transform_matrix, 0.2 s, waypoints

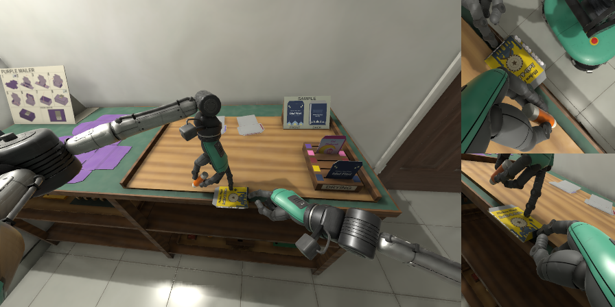R 423 39 759, -4 47 -88, 73 61 30, 0, tips 33 78 95, 28 109 122, 6 40 64, -9 38 59, -22 37 54. L 448 232 826, -22 59 -78, 9 80 59, 12, tips 16 -32 124, 21 -59 127, 4 -58 126, -16 -140 103, -20 -37 55. Base. Head 18 29. Camera 190 28 1203, 69 27 -67, 30 -95 -7
right matrix: -0.680 0.732 -0.037 0.423 0.634 0.612 0.472 0.039 0.368 0.298 -0.881 0.759; gripper: 0.000; thumb: 0.033 0.078 0.095; index: 0.028 0.109 0.122; middle: 0.006 0.040 0.064; ring: -0.009 0.038 0.059; little: -0.022 0.037 0.054
left matrix: -0.970 0.093 -0.223 0.448 -0.058 0.805 0.591 0.232 0.234 0.586 -0.776 0.826; gripper: 0.012; thumb: 0.016 -0.032 0.124; index: 0.021 -0.059 0.127; middle: 0.004 -0.058 0.126; ring: -0.016 -0.140 0.103; little: -0.020 -0.037 0.055
base: 0.000 0.000 0.000
head: 0.315 0.511

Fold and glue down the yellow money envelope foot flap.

right matrix: -0.681 0.731 -0.038 0.423 0.633 0.614 0.471 0.046 0.368 0.297 -0.881 0.757; thumb: 0.033 0.079 0.094; index: 0.030 0.110 0.121
left matrix: -0.967 0.103 -0.233 0.447 -0.064 0.787 0.613 0.233 0.247 0.608 -0.755 0.822; gripper: 0.000; thumb: 0.017 -0.043 0.121; index: 0.021 -0.051 0.124; middle: 0.004 -0.053 0.123; ring: -0.019 -0.140 0.103
